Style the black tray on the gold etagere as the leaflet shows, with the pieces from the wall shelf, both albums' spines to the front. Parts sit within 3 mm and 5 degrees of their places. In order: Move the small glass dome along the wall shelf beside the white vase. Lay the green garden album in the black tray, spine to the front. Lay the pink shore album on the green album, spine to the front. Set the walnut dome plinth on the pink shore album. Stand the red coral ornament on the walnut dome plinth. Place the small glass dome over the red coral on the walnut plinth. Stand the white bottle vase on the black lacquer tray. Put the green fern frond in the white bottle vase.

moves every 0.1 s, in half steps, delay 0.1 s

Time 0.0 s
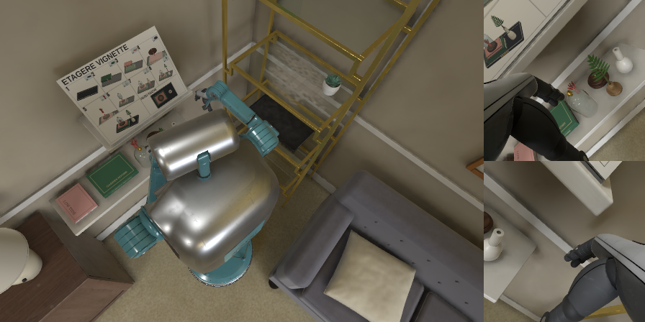C563 R467781466500600500433500574096t515488623i521606624m504606625e541757412 L425770381500600500567500426096t515512623i521394624m504394625e427769309

hold
B496503495
B486512483
B475523469
B468529460
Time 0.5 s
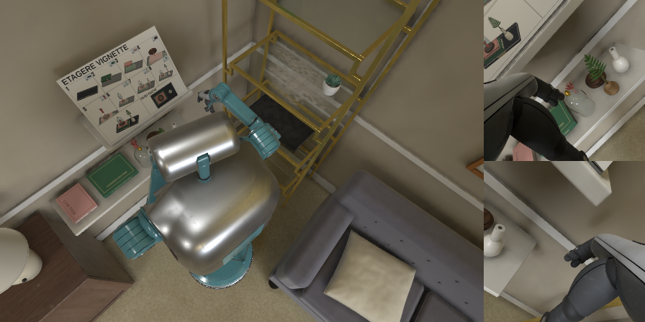C563 R472782463500600499435501576096t515488623i521606624m504606625e543757407 L427770379500600499565499424096t515512623i521394624m504394625e427769308

B468530460
B474524467
B485514481
B495507495
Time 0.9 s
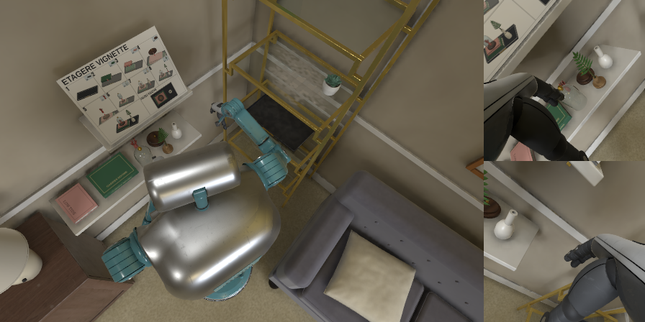C563 R487781445500600500444500583096t515488623i521606624m504606625e552757382 L434769366500600500556500417096t515512623i521394624m504394625e425769297

B497512503
B493524507
B488538509
B484548510
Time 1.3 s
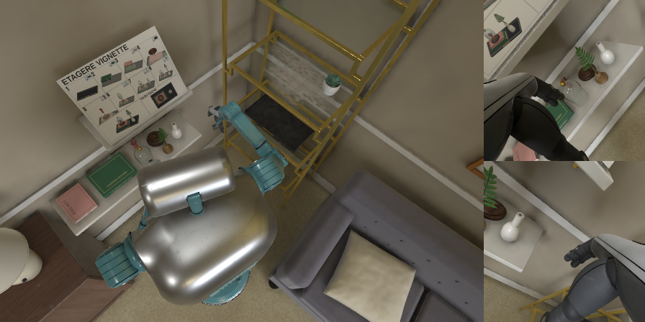C563 R481782440500600500443500582096t515488623i521606624m504606625e548757376 L428770361500600499557500418096t515512623i521394624m504394625e421769291

B482554511
B481556511
B482554511
B484549510
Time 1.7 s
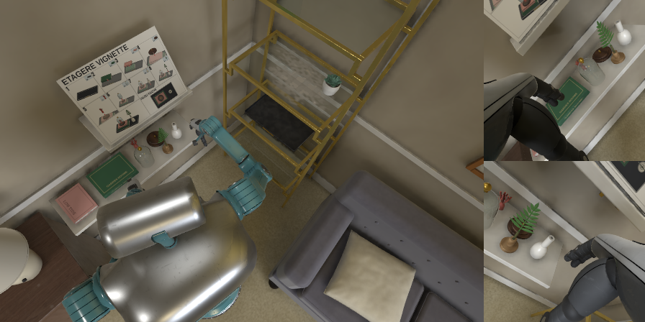C563 R461781419500600500441500581096t515488623i521606624m504606625e531757359 L411770338500600500559500420096t515512623i521394624m504394625e407769269

B487540508
B491528506
B495514503
hold
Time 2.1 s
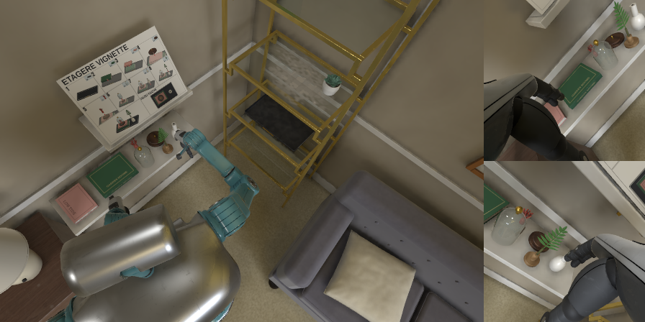C563 R447781404500600500439500579096t515488623i521606624m504606625e517757345 L399770322500600500561500421096t515512623i521394624m504394625e396769252

hold
hold
hold
hold
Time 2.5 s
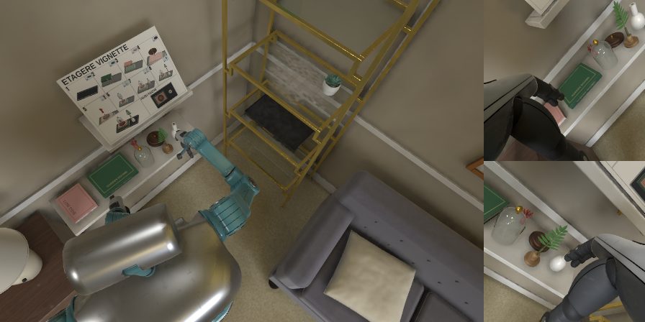C563 R448781405500600500439500579096t515488623i521606624m504606625e517757344 L400770323500600500561500421096t515512623i521394624m504394625e396769251

hold
hold
R503484507500506504500 L482498508503504501500
R508466512501514511500 L461496516506508504500
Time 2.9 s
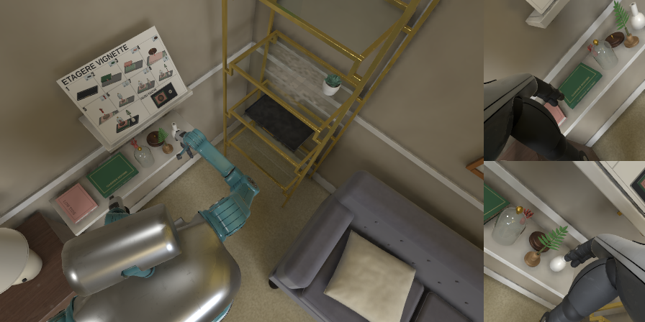C563 R448781405500600500439500579096t515488623i521606624m504606625e517757344 L399770323500600500561500421096t515512623i521394624m504394625e396769251

R512448521501522517500 L443496524509512505500
R516438526500526520500 L428496531510516507500
R518430529501530522500 L421494534512516508500e415480486
R518428529501530522500 L417494536512516508500e402472483
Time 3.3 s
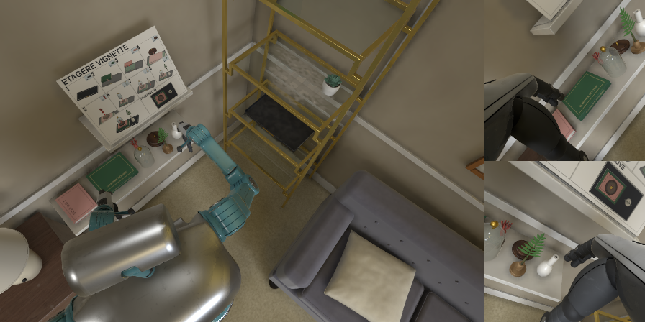C563 R450769410487599502454492588096t515488623i521606624m504606625e517757345 L386769329496600506553508415096t515512623i521394624m504394625e388768250

R517430527499530522500 L417494534511518506500e421474481
R516432526499528522500 L423494533511516506500
R514444522502524519500 L437494526511514506500
R510460517501518513500 L452496520509510505500
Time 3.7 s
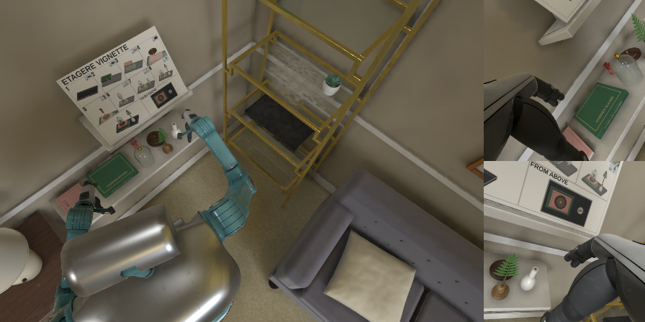C563 R453755415472596506475486596096t515488623i521606624m504606625e515755347 L369767336493599515542517411096t515512623i521394624m504394625e371763247

R504478509501510506500 L474496510
L491500504
hold
L502500499
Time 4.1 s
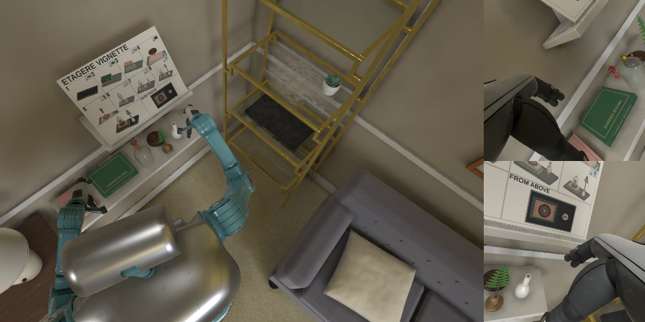C563 R454750417468594509482485597096t515488623i521606624m504606625e513755348 L364767339492598518538520410096t515512623i521394624m504394625e368761246

L502500499
R500504500 L500506500
R500514500e498514501 L500514500e502516499
R500524500e498526501 L500522500e503528503
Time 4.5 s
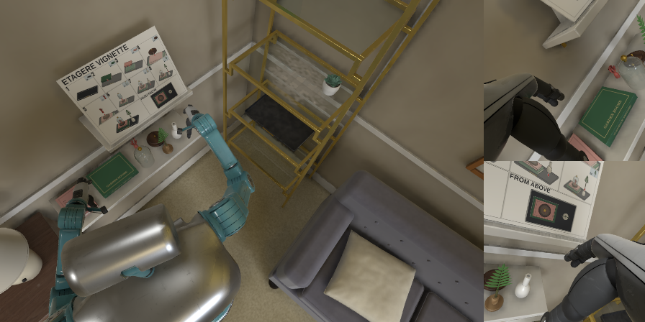C563 R454751417468594509482485597096t515488623i521606624m504606625e513755348 L364768338492598518539520410096t515512623i521394624m504394625e368761245

R500532500e497534503 L500530500e504538505
R498536501e499540503 L501538502e503544503
R500546500e500546500 L500548500e504548500
R500554500e501548497 L500554500e505550498
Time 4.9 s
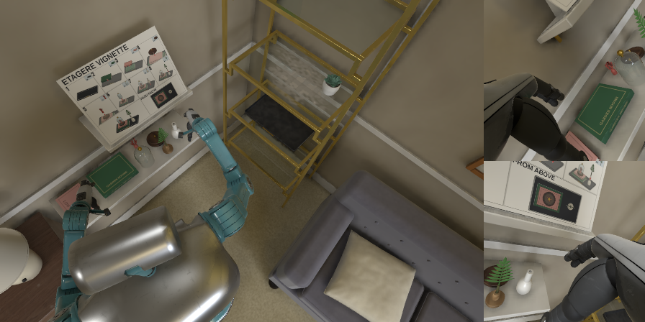C563 R454759417468594509482485597096t515488623i521606624m504606625e513762349 L365775339492598518539520410096t515512623i521394624m504394625e369769246

R500552500e501548497 L500550500e505550498
R500548500e500546500 L500548500e504548500
R500544500e499544503 L500544500e503546501
R500544500e499544503 L500542500e501546502
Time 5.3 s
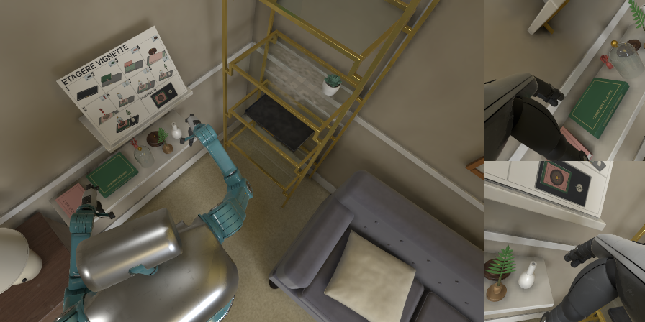C563 R454769417468594509482485597096t515488623i521606624m504606625e513772348 L364786339492598518539520410096t515512623i521394624m504394625e370779246

R500540500e498542505 L500540500e500546504
R500542500e500544504 L500542500e500546504
R500544500e500544504 L498544501e502548504
R500544500e500544504 L498542501e502548504
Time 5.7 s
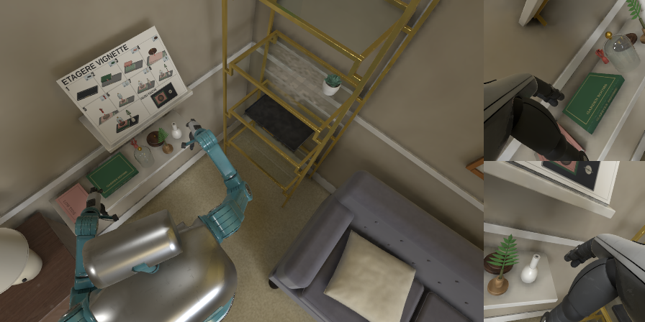C563 R454779417468594509482485597096t515488623i521606624m504606625e513782349 L364795339492598518539520410096t515512623i521394624m504394625e370789246

R500544500e498544505 L500544500e502548504
R500544500e497546503 L500546500e499548503
R500544500e498544505 L500544500499500498500e500548504
R498544501e498544505 L500542500e500546504
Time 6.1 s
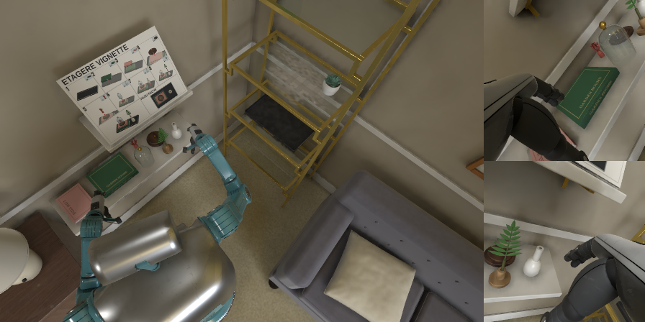C563 R454788417468594509482485597096t515488623i521606624m504606625e513792349 L364805339492598518539520410096t515512623i521394624m504394625e370800247

R500540500e499542507 L501540502e500546504
R500542500e498544505 L500542500e500546504
R501542502e500544504 L500542500e502548504
R500544500497500499500e500544504 L500544500e502548504
